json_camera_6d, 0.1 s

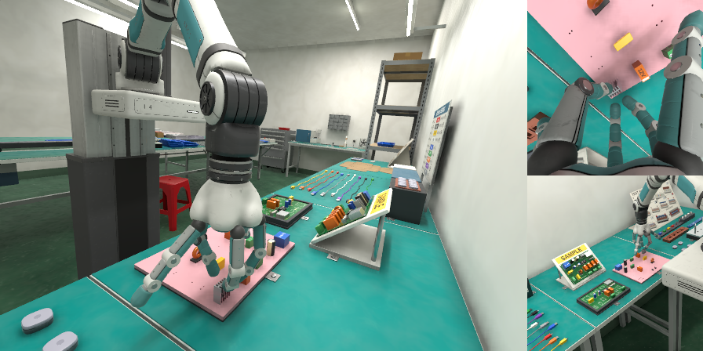R -60 149 362, -9 97 21, 86 18 -47, 24, tips 0 -20 146, 110 -35 132, 12 16 147, -12 17 146, -112 -36 129. Base. Camera 275, 9 -97 -22
{"arm": {"position": [-0.060, 0.149, 0.362], "rotation": [0.497, -0.144, 0.856, 0.864, 0.181, -0.471], "gripper": 0.024, "thumb": [0.000, -0.020, 0.146], "index": [0.110, -0.035, 0.132], "middle": [0.012, 0.016, 0.147], "ring": [-0.012, 0.017, 0.146], "little": [-0.112, -0.036, 0.129]}, "base": [0.000, 0.000, 0.000]}

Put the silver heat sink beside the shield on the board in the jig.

{"arm": {"position": [-0.061, 0.160, 0.364], "rotation": [0.497, -0.144, 0.856, 0.863, 0.181, -0.471], "gripper": 0.024, "thumb": [0.000, -0.020, 0.146], "index": [0.114, -0.037, 0.128], "middle": [0.012, 0.016, 0.147], "ring": [-0.012, 0.017, 0.146], "little": [-0.113, -0.037, 0.129]}, "base": [0.000, 0.000, 0.000]}
